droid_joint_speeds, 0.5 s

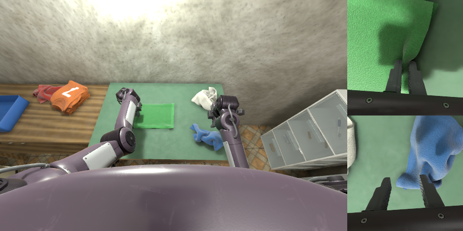R joints -5 4 -7 111 14 -97 -96, 443 -211 152, 14 0 -99, -99 0 -14, 44. L joints 35 -9 22 42 42 -69 -54, 568 246 17, 0 -11 -99, 0 99 -11, 9. Torso joints 846. Base. Head 0 60. Camera 120 0 780, 50 0 -87, 0 -100 0

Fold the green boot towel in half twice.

[0.00, 0.00, 0.00, 0.00, 0.00, 0.00, 0.00, 0.60, -0.01, -0.01, -0.02, 0.01, 0.01, -0.01, -0.01, 0.96, 0.000, 0.000, 0.000, 0.002, 0.00, 0.00]
